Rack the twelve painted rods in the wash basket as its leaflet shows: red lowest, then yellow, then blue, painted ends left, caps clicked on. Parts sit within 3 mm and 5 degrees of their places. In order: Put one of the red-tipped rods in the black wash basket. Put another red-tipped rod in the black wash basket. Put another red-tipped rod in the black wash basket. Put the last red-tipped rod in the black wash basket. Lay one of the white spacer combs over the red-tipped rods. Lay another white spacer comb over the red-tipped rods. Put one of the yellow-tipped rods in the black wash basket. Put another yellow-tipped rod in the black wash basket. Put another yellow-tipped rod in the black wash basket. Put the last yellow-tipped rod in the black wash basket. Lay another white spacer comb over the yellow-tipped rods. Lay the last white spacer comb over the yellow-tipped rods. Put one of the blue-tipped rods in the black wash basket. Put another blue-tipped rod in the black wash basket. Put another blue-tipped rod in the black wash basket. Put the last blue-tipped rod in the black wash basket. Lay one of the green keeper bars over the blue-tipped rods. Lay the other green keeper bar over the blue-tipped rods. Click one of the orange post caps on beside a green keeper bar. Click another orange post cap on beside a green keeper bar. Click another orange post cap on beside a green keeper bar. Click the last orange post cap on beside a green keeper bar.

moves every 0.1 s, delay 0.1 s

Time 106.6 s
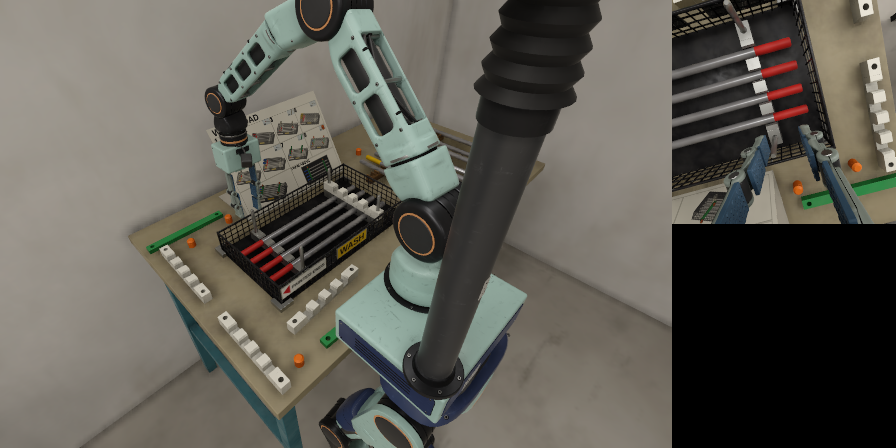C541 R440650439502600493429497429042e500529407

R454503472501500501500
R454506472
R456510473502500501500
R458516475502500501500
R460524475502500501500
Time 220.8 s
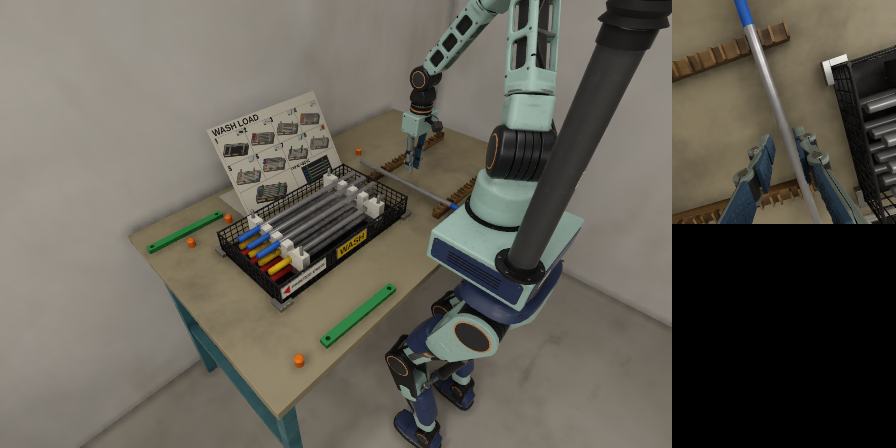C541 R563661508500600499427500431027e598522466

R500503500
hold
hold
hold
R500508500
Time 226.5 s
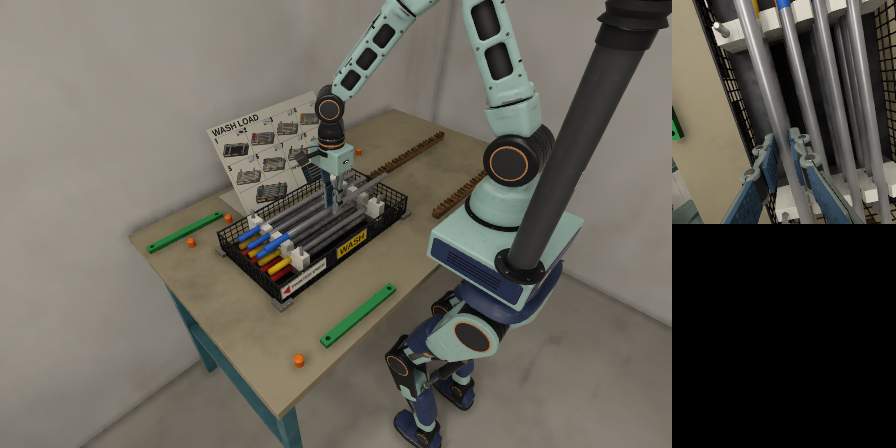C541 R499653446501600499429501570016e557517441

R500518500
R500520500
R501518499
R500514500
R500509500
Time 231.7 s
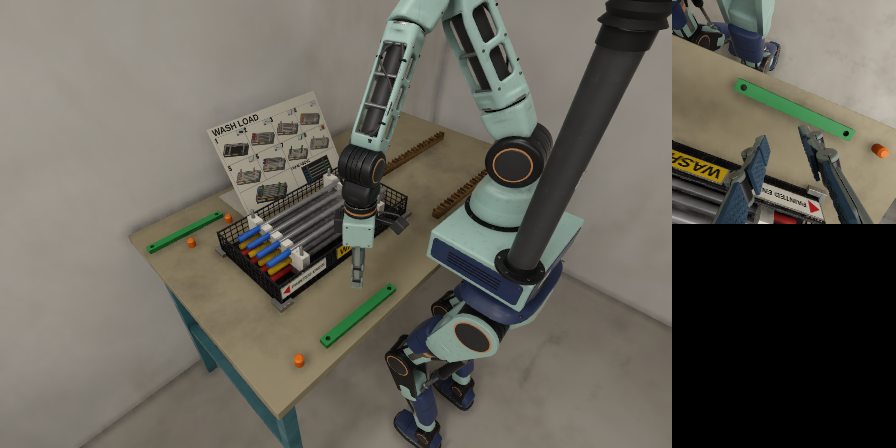C541 R514658389501600500492500400041e547520434

R502510491500481500500e487509502
R502511493500482500500e486510502
R502512494500482500500e486510501
R502513494500481500500e485511500
R501514495500481500500e485512500
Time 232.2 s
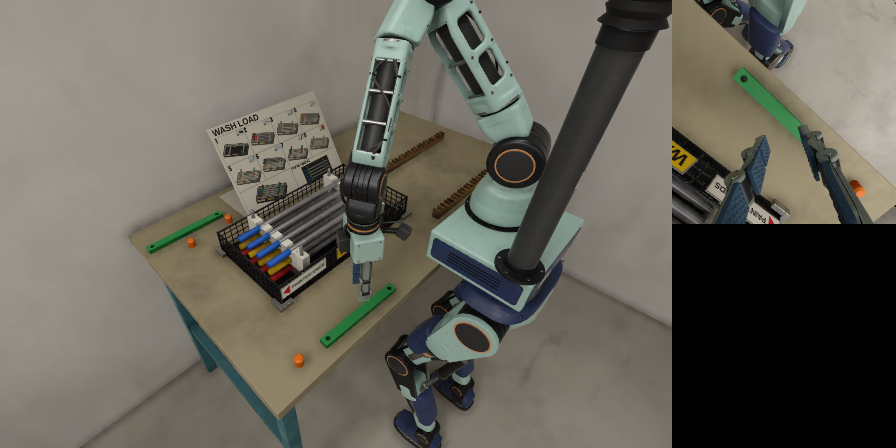C541 R516664385501600501526500404041e540525434

R501515496499481500500e485512500
R501516497499482501500e486512500
R501516499500483501500
R501516499500483500500
R500510499500490500500
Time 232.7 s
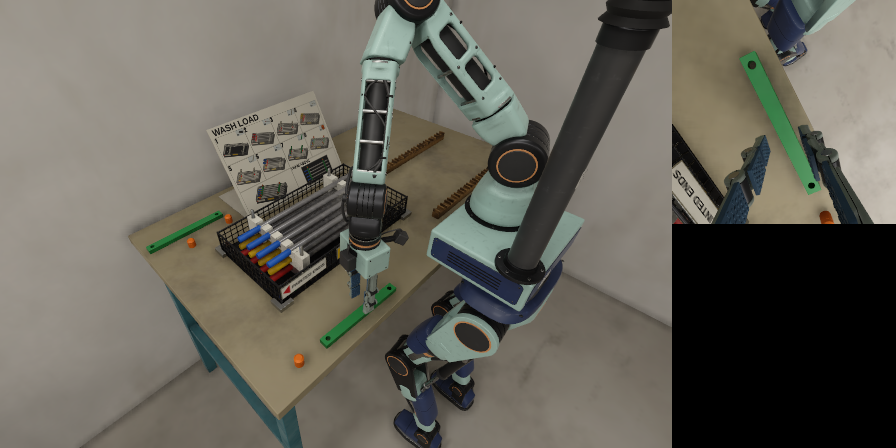C541 R516672383500600500558500419041e532532434

hold
hold
R500500500500500500500
hold
hold
R500503500500497500500
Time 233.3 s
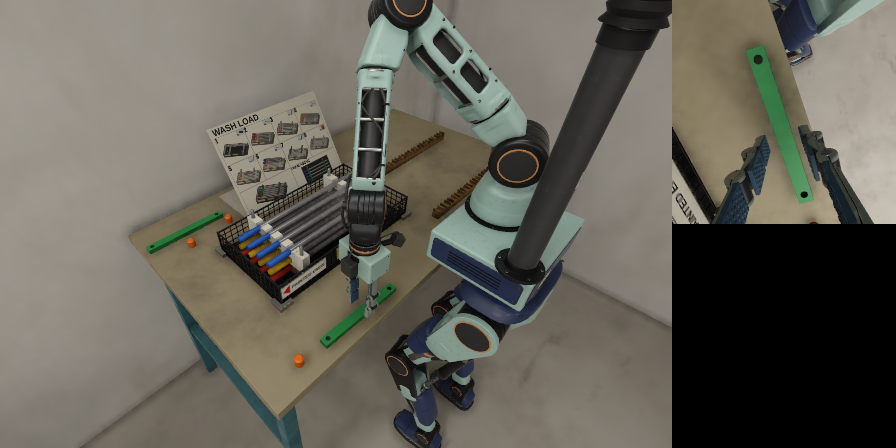C541 R516675383501600500565500424041e529534434

R500505501500495500500
hold
R500501500500499500500
hold
hold
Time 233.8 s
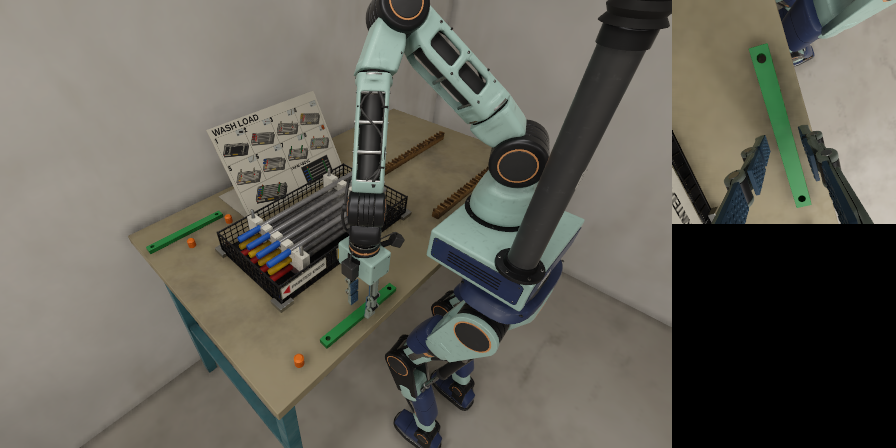C541 R517676383501600500569500427041e528536434

hold
R499502500
R499505500
R499506500
R500506500
R500505500
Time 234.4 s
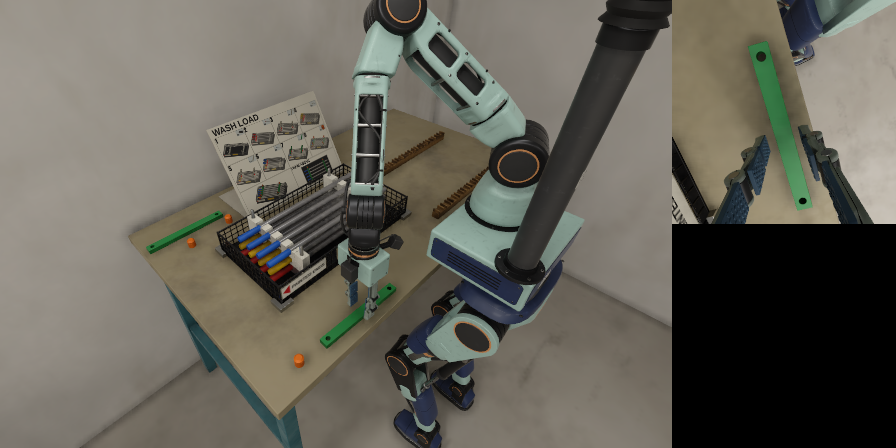C541 R516678383501600500569499427041e527537433

R500505500
R500506500
R500506500
R500506500
R500506500
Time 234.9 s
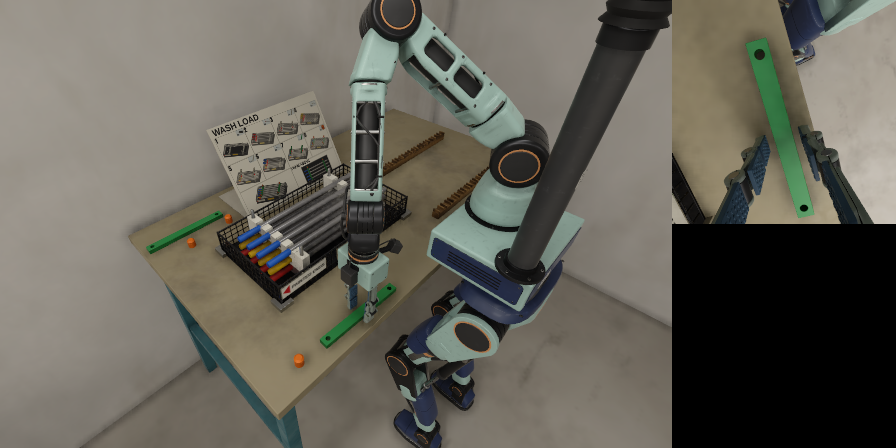C541 R516681383501600500569500427041e525539432

R500504499
hold
hold
R500500501500500500460
hold
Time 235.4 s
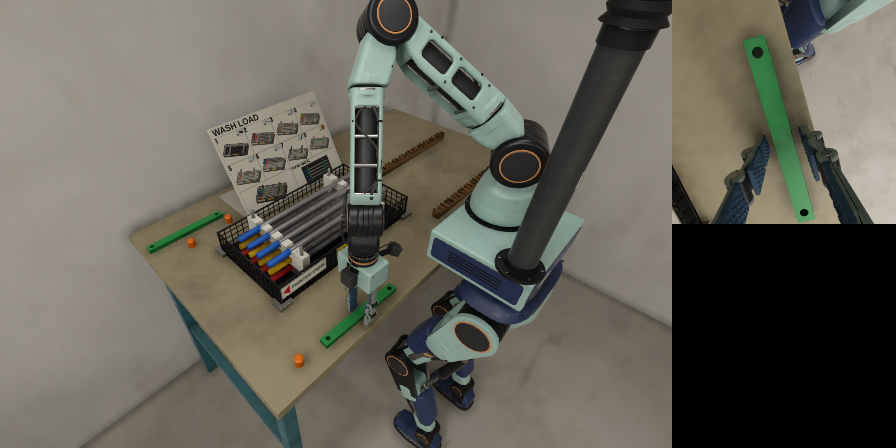C541 R516683383501600500569500427041e524540431

hold
hold
hold
hold
hold
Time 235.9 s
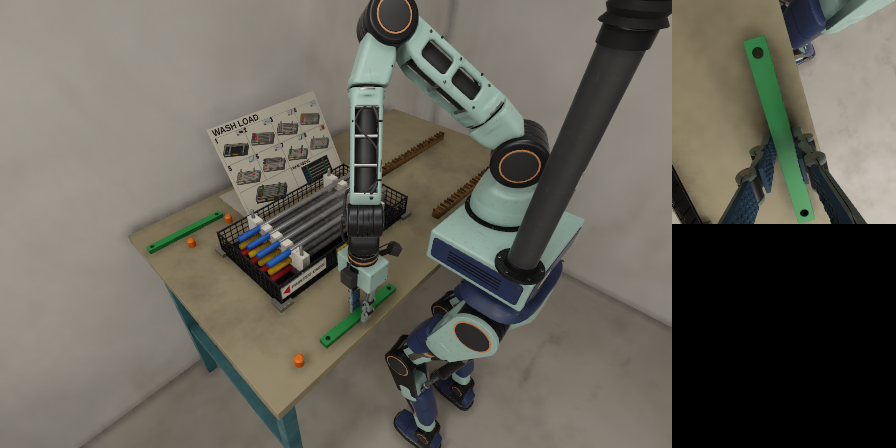C541 R516683383501600500569499427023e524540431

hold
R500491500500502500500
R500480500500504500500
R499465501500508500500
R498453503500512500500e535471516
R497447507500515500500e541470518
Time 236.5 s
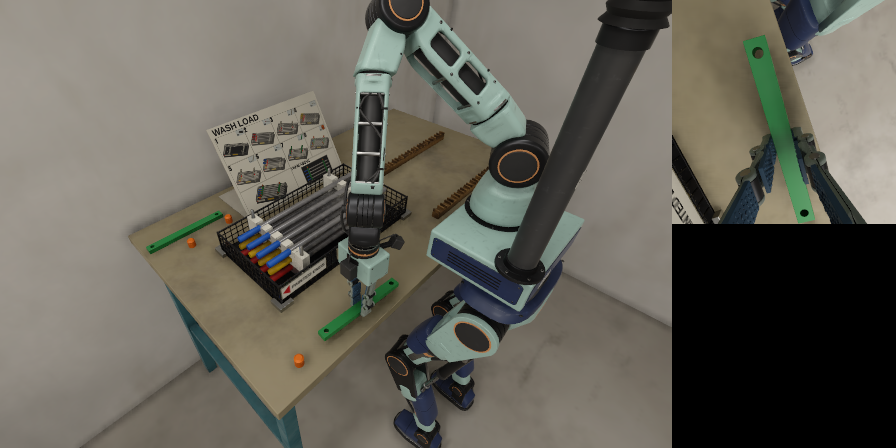C541 R516674383500600500564500423023e530534433

R495447510500517499500e544472516
R492455514500518499500e540478513
R490465518500519499500e533484510
R487476524500520500500e525489509
R486486529500520500500e517494508
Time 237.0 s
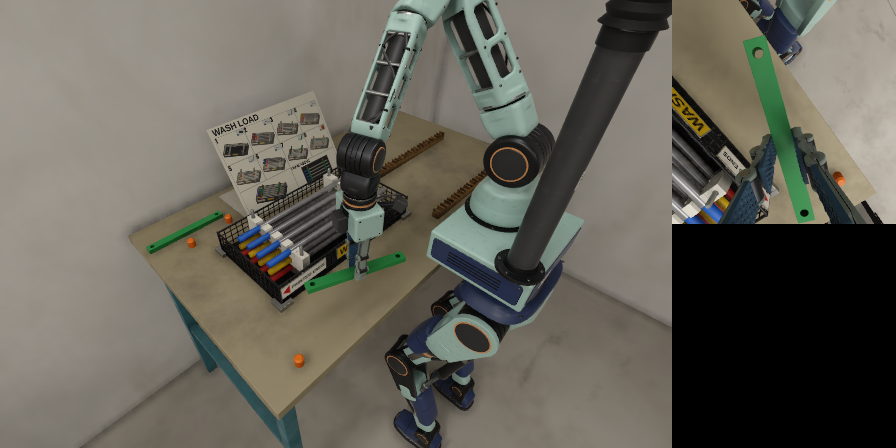C541 R513649389501600500537500407023e552520441

R486494534500519500500
R489498540500520500500
R493500547500519500500
R497500554501518500500
R501500558501516500500
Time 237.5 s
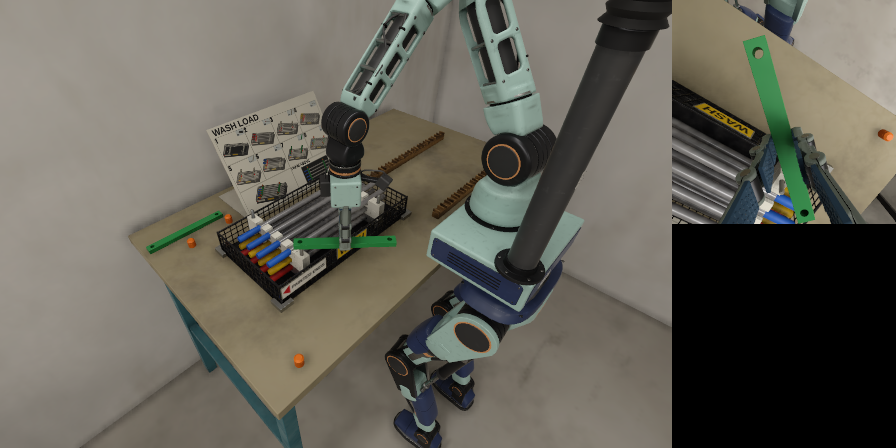C541 R506646409501600499501499400023e561518446

R503500557501514500500e521499514
R505500556501513500500e520501515
R506500557501513500500
R507499556501511500500
R508500555501510500500
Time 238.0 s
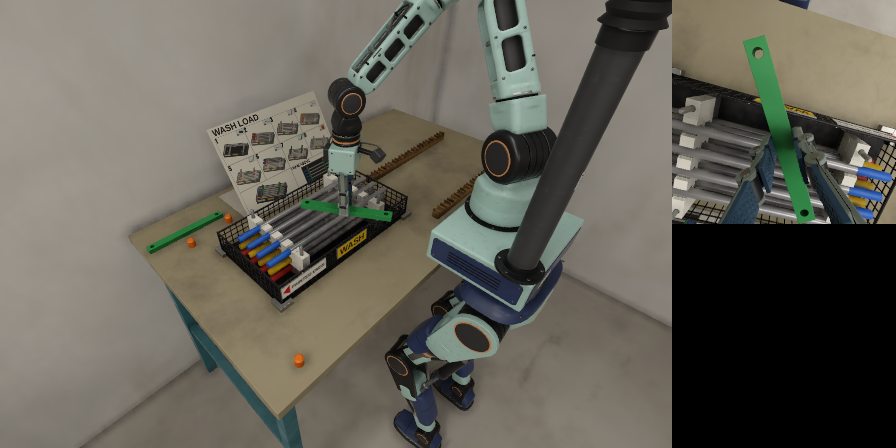C541 R508646439501600499474499403023e572518454

R508501555501511500500
R508501556501513500500
R507502554500514500500e510509518
R507504552501516500500e508511519
R506506545501518500500e503509514
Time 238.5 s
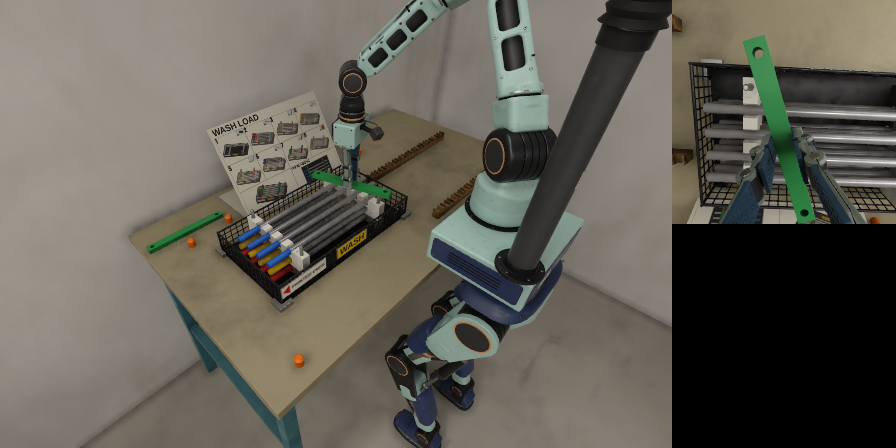C541 R512646469500600499453499412023e579521463

R504506532501518500500e499506508
R502504516501513500500
R500503506501508500500
R500502501501504500500
hold
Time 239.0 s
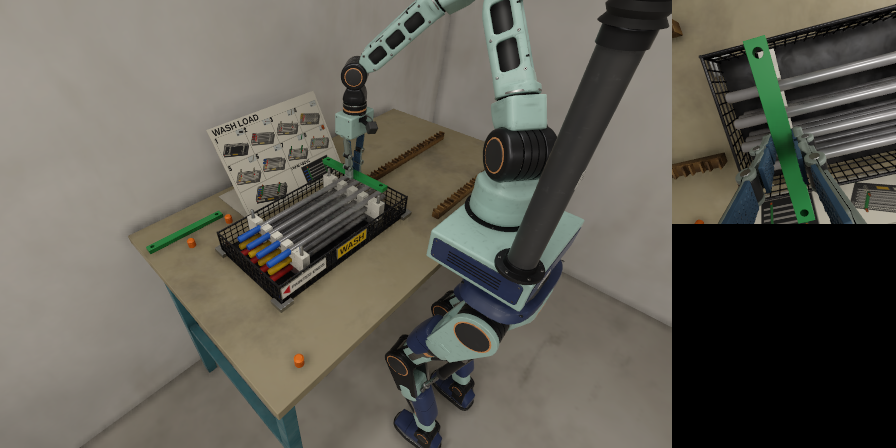C541 R513649484500600499431500428023e579524467

hold
R500499500
hold
R499502500
R499505500
R500506500
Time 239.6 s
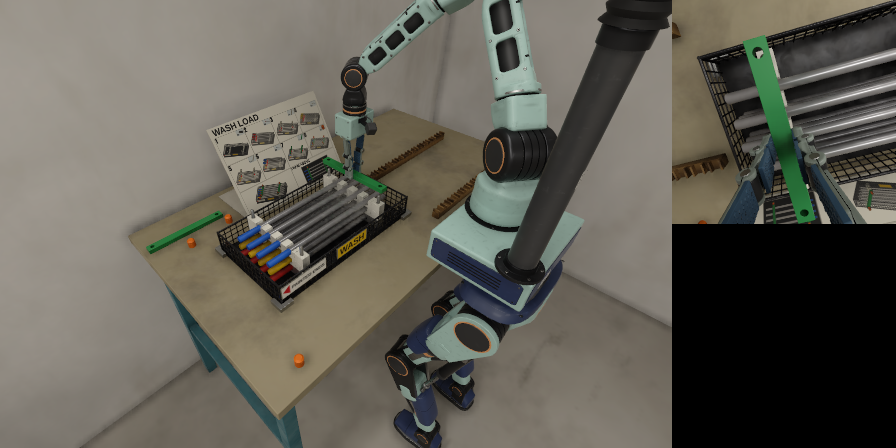C541 R513650484501600500430500428023e579524467

R500505499
R500505499
R499505500500501500500
R500506500
R500505500
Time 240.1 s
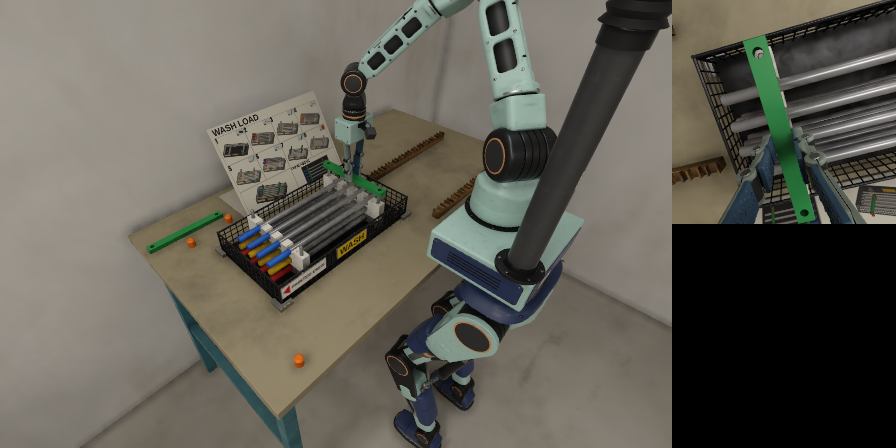C541 R513653484501600500430500429023e577525469

R500505500
R500505500
R500506500
R500505500
R500505500
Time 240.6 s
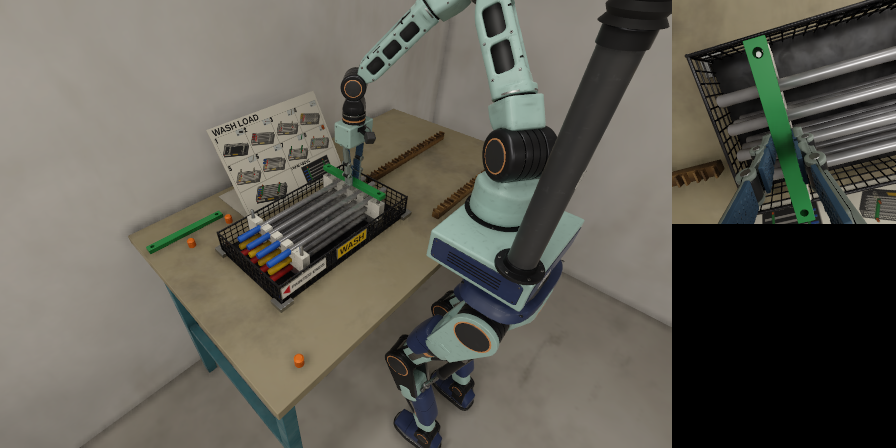C541 R513656484501600500430500429023e576527470

R500505500
R500506500
R500505500
R500505500
R500505500
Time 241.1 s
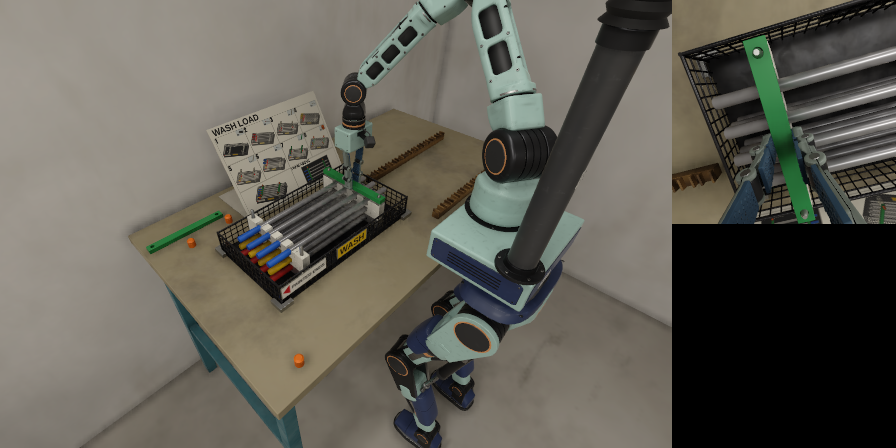C541 R513659484501600500430500429023e575528471

R500504500
hold
hold
R500500500500500500515
hold
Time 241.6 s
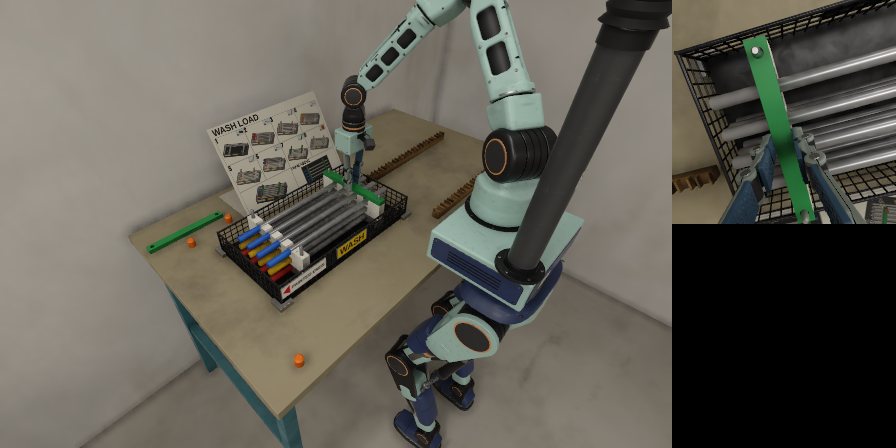C541 R513661484501600500430500429023e574529472

hold
hold
hold
hold
R500498500
R500494500
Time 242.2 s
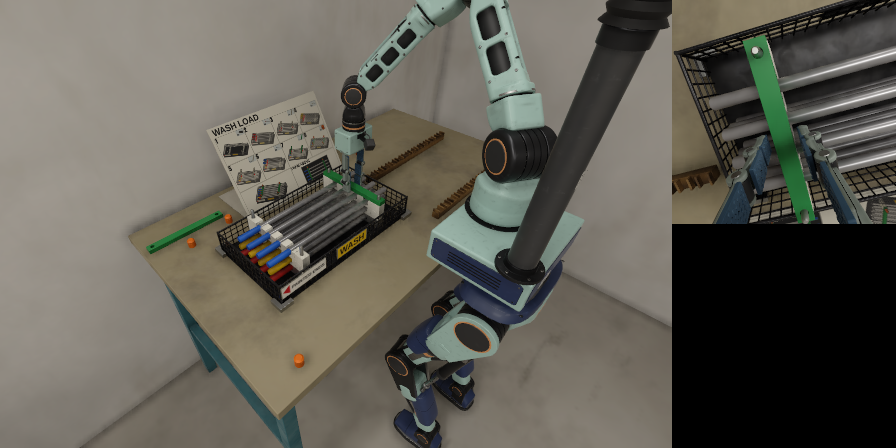C541 R513661484501600500430500429038e574529472

R500488500
R500480500
R500479500
R500484500
R500490500e506498499
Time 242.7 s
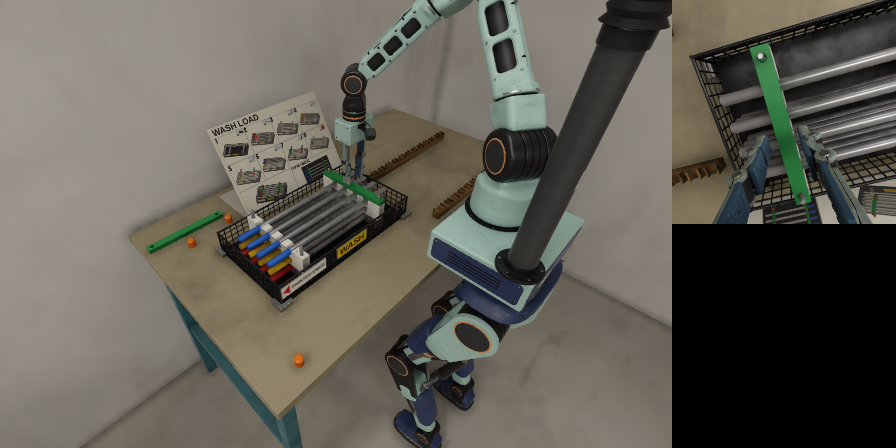C541 R513652484501600500430500429038e577525468

Re504501502
hold
hold
hold
R500500500 B500501500
B500504500
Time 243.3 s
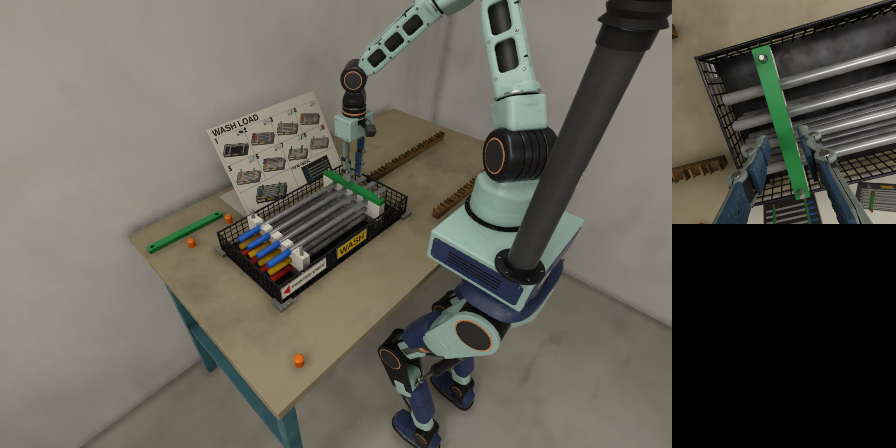C541 R513651484501600500430500429038e579525468

B500508500
B500513500
B500517500
B500521500
B500525500
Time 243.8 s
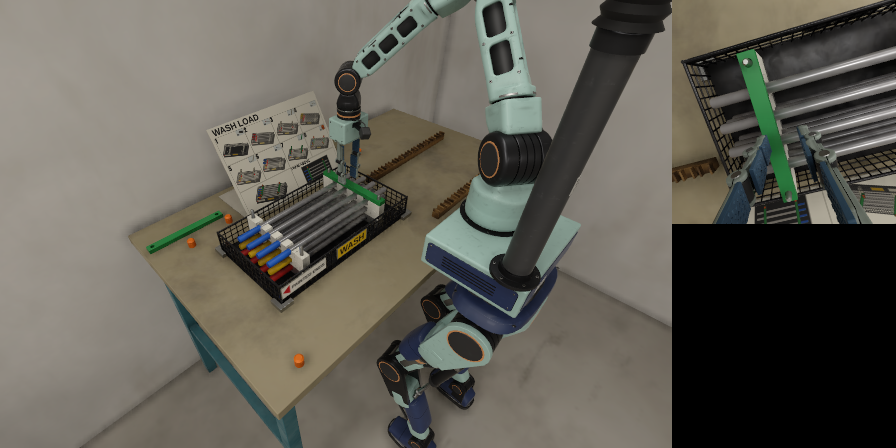C541 R509651479501600500430500429038e575525464

B499529500
B499532500
B500533500
B500535500
B500536500
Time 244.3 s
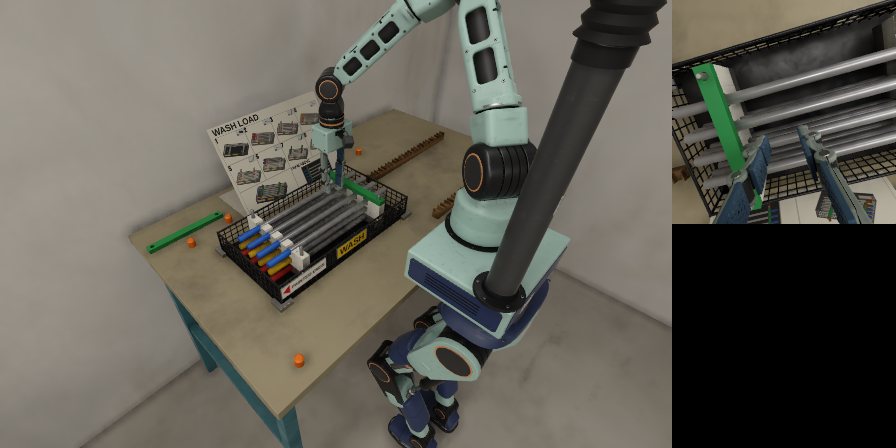C541 R497651468501600500430500429038e564525453

B500537500
B500538500
B499538500
B499536500
B500534500
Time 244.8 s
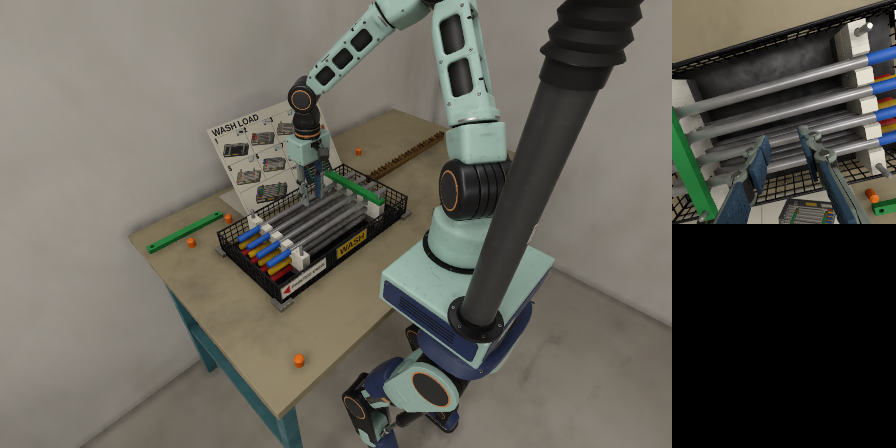C541 R483651453501600500430500429038e549525438

B500533500
B500531500
B499527500
B499524500
B500519500
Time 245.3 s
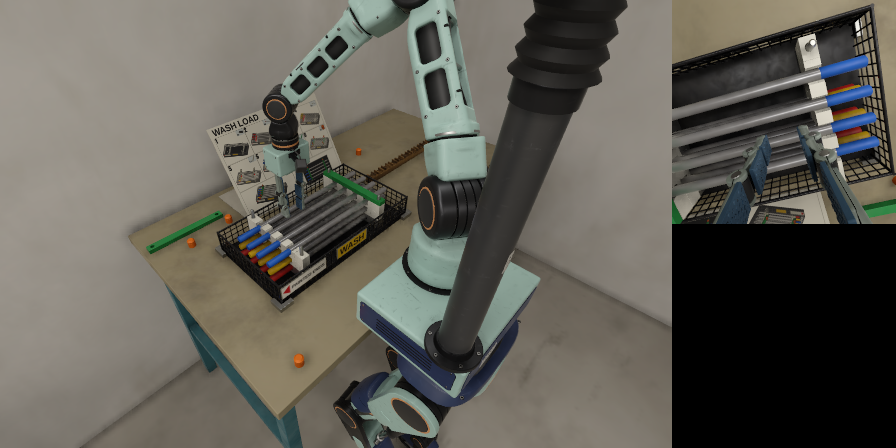C541 R471651441501600500430500429038e537525426

B500515500
B500511500
B500507500
hold
hold
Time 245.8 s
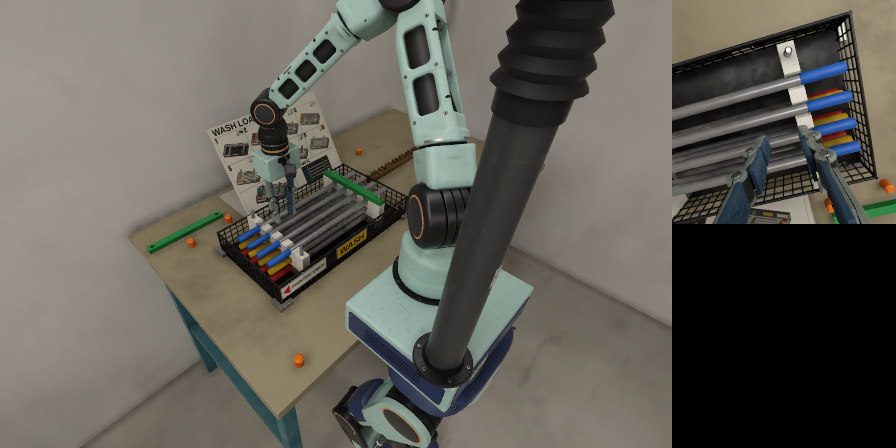C541 R466651437501600500430500429038e532525421

hold
hold
hold
R500499500500497500500
R498498501501494501494
R493496502502489501500
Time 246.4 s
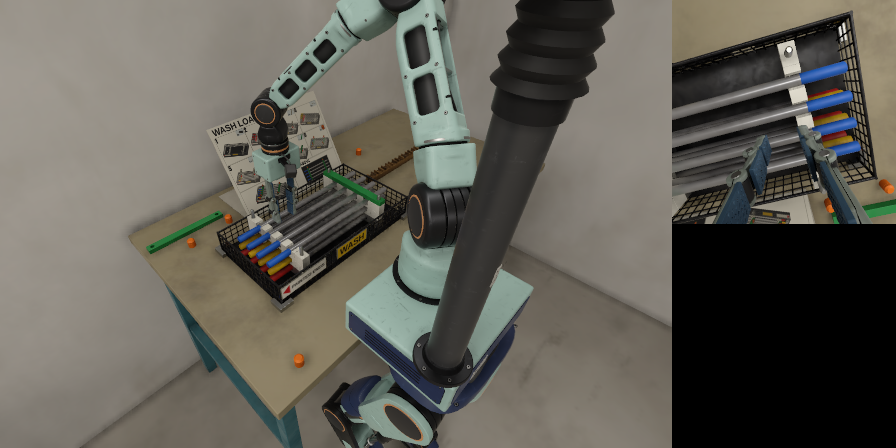C541 R467651437501600500431500428038e532525421

R487494504502485501500
R477495506502482502500
R468496508502481502500
R459496510502482502500
R453497513502483502500e477522517
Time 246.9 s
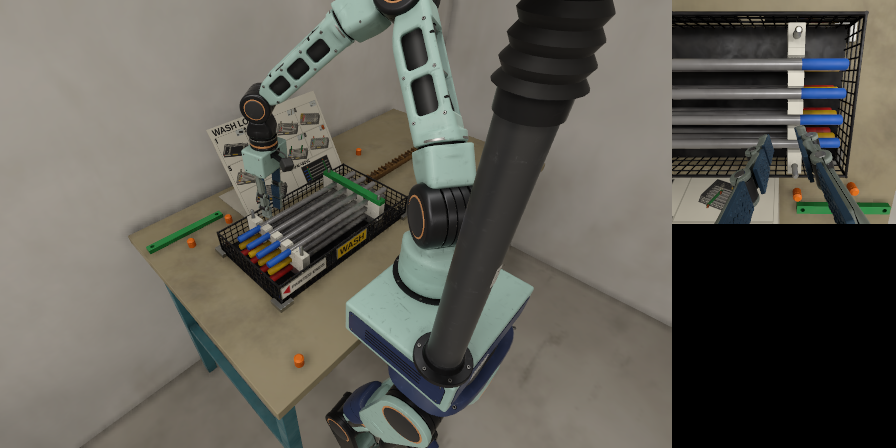C541 R457648439497600503454501411032e529528424

R449498514503484502500e473526517
R447499514503485502500
R446499513502485502500
R448501513502485502500
R450503513503483503500
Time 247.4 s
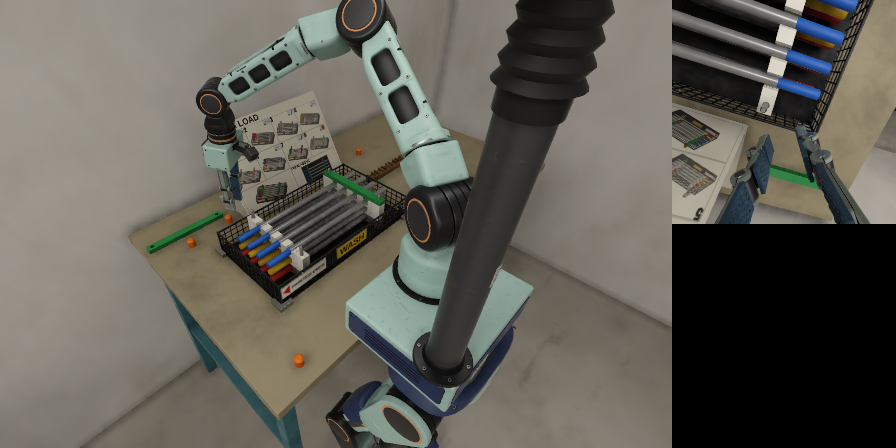C541 R429647446493600504483503402032e514542431

R453505513503482503500
R458507512503482503500
R461510510503482503500
R464513509504481503500e477531499
R468516508504481503500
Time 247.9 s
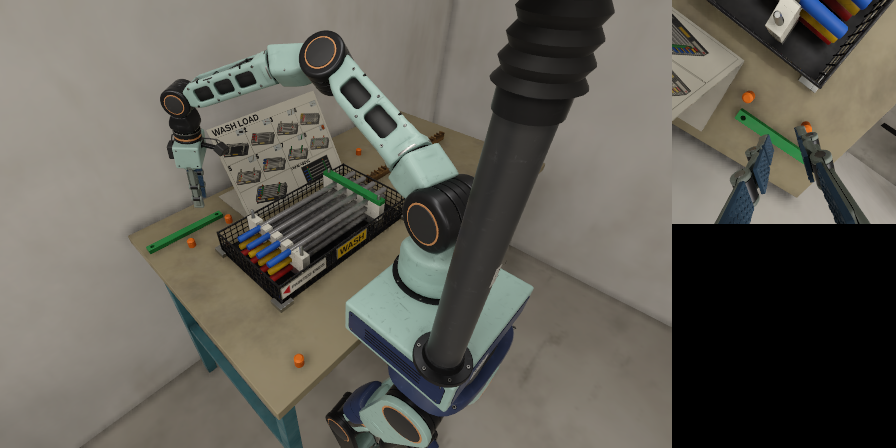C541 R405650452488599505516506401032e496559432

R472519508503481503500
R476521507503482503500
R481524505503482503500
R484527504503481503500
R488529504503482503500
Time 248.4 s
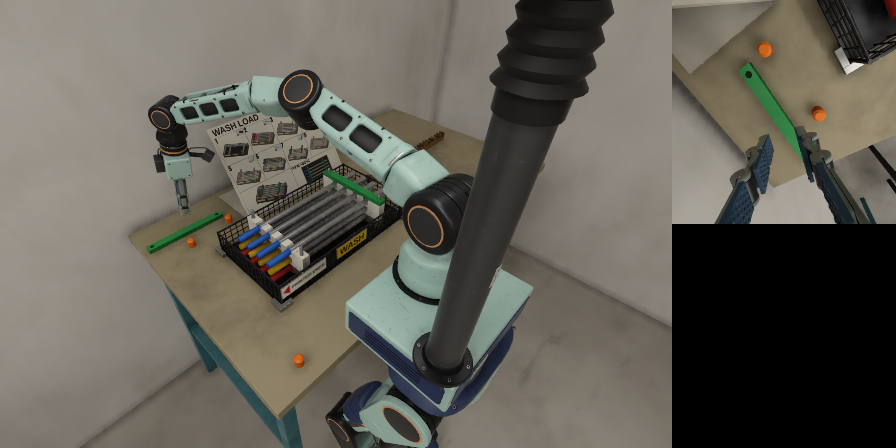C541 R391661456483598504548512413032e486575430

R492529502503483503500
R496523502502487502500
R499516501501492502500
R499508500501496501500
hold
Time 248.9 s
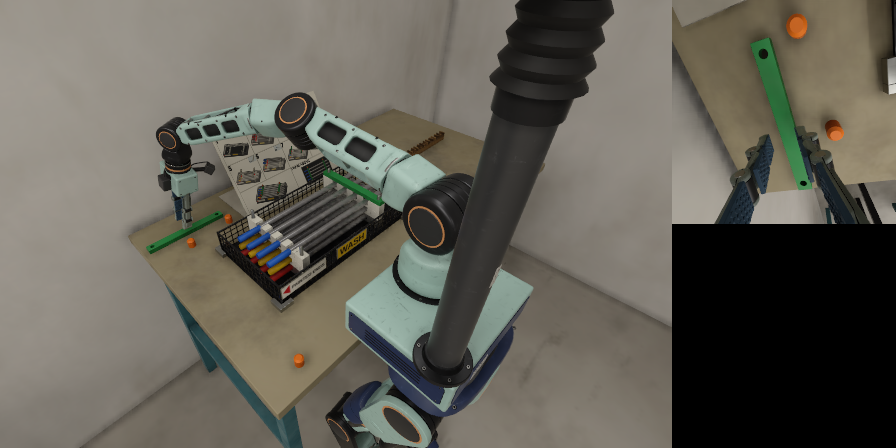C541 R387674457478598502569517430032e484586430

R500500500500500500500
hold
hold
hold
R499501500
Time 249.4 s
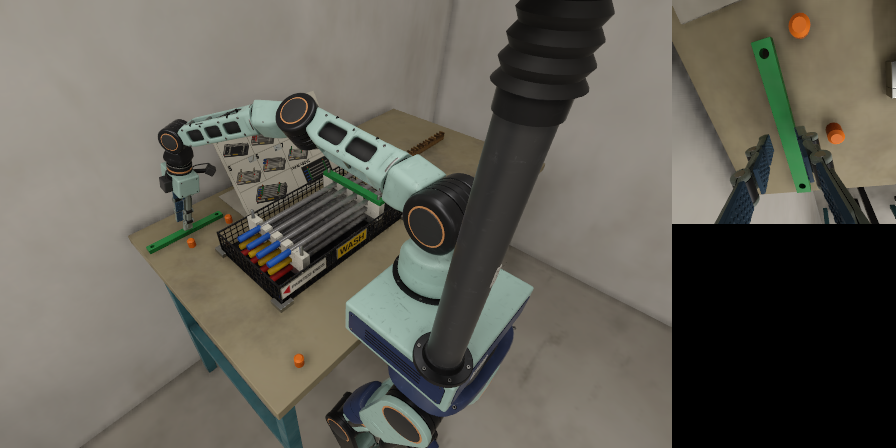C541 R387675457478598502570517431032e484586431

R499503500
R499506499
R499506500
R499506500
R500506500
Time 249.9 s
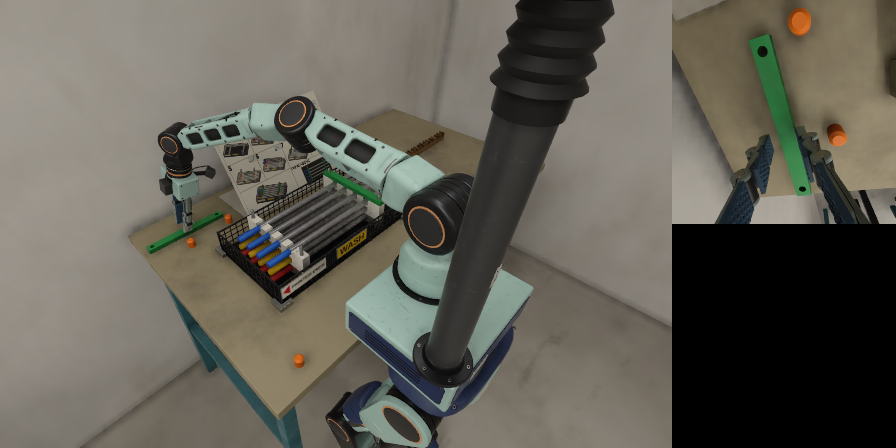C541 R386677457478598502570517431032e483587430

R500506500
R500506500
R500505500
R500505500
R500505500
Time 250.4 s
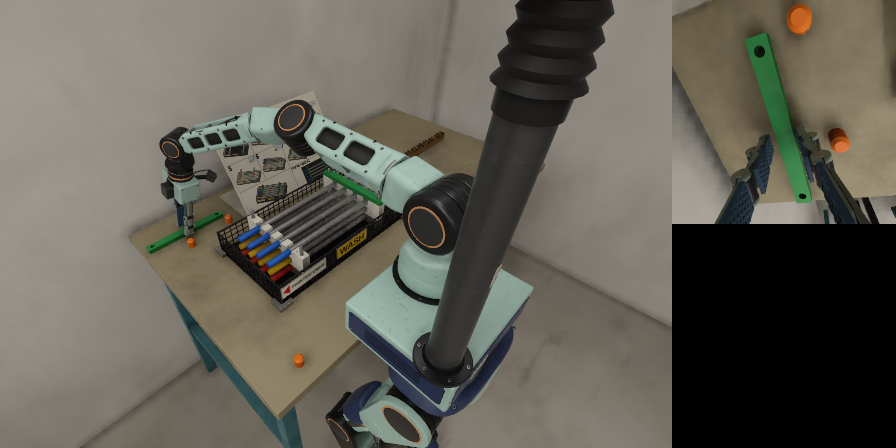C541 R386680457478598502570517431032e483589430

hold
hold
R500500500500500500468
hold
hold
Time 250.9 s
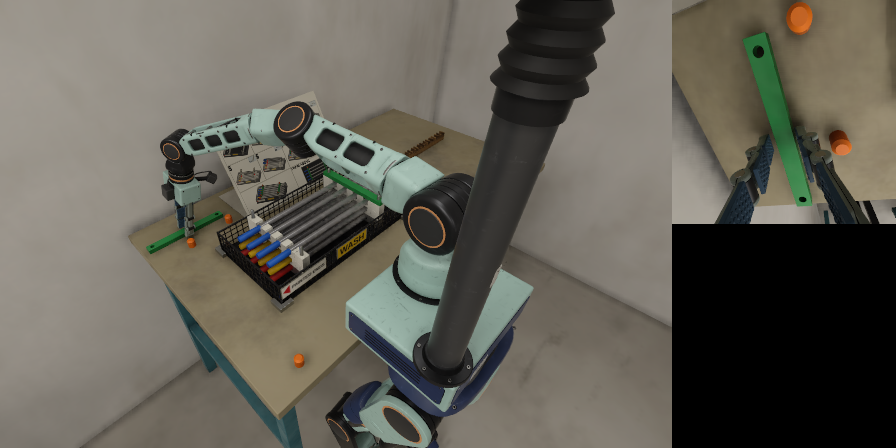C541 R386681457478598502570517431030e483590430

hold
hold
hold
hold
hold
R500493500500503500500
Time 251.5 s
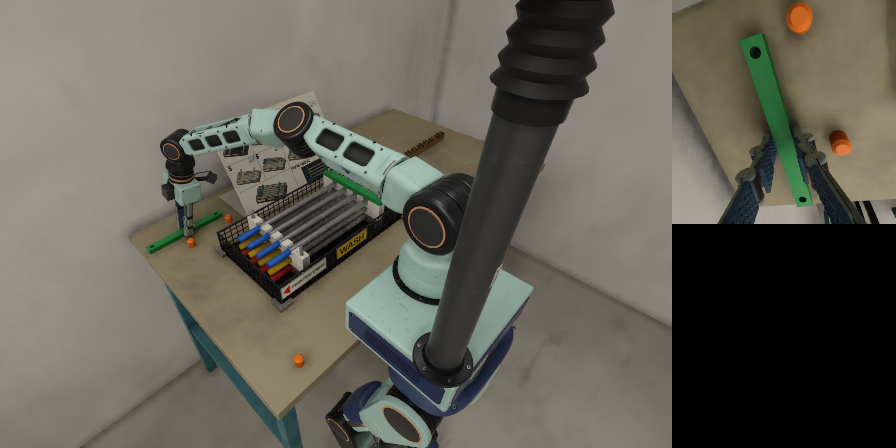C541 R386681457478598502570517431023e483590430

R500483499500507500500
R502469499500511500500e507478503
R505459499500515500500e509470503
R509457498500518500500e511464502
R512458495500519500500
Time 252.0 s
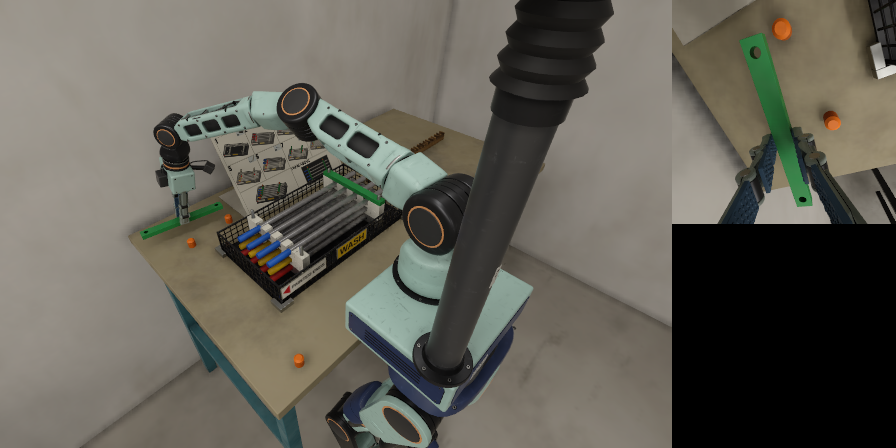C541 R388667456478597507555518418023e485581431

R516462494499518500500
R519466494499518499500
R522471492499518499500
R525474490500519499500
R529478489500519499500
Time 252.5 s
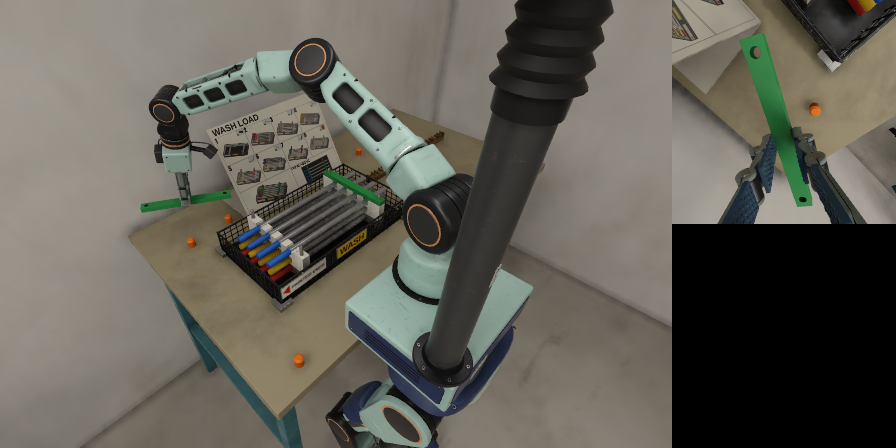C541 R398649453482597514524518404023e493560430

R533482488499519500500e522468495
R536487487499518500500e524470494
R540490486499518499500e524469490
R543493483499517499500e524468487
R547497482500517499500e525469486
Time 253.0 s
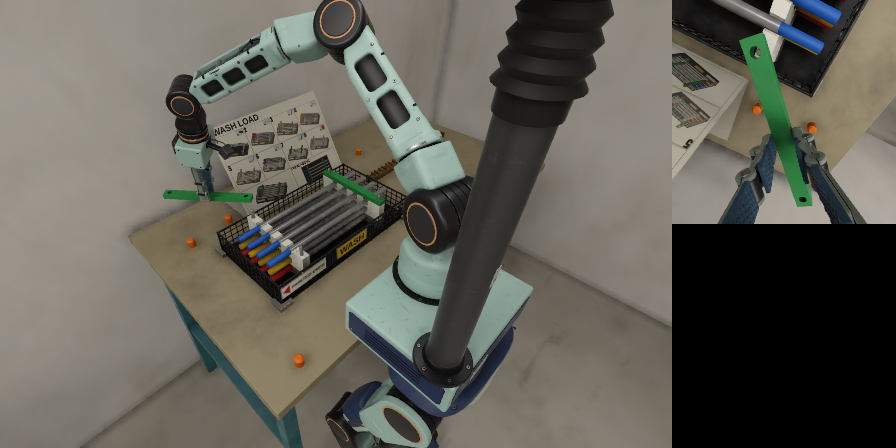C541 R417641446487597519489518402023e506541426

R550499482500515499500
R550501482499514499500
R550503481499515499500
R550505481499516499500
R544506483499517499500
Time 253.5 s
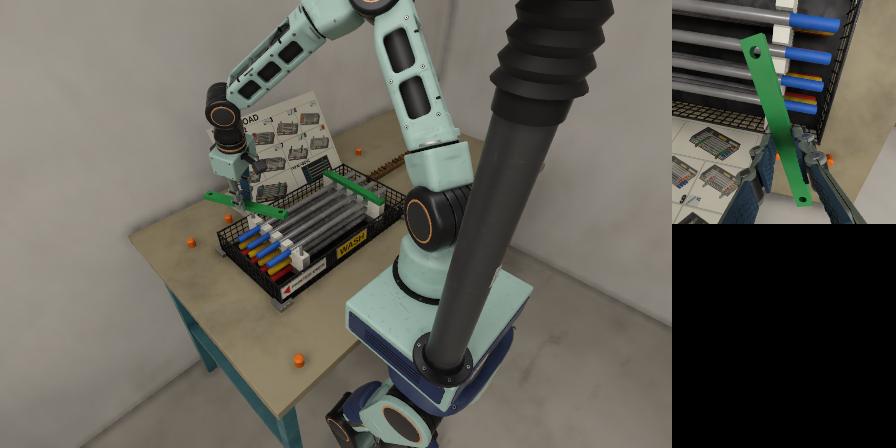C541 R444642436493597522462518409023e520524415

R538508486499518499500
R528511490500518499500
R518511493500517499500e497500498
R510510496500513499500
R504507499499508500500
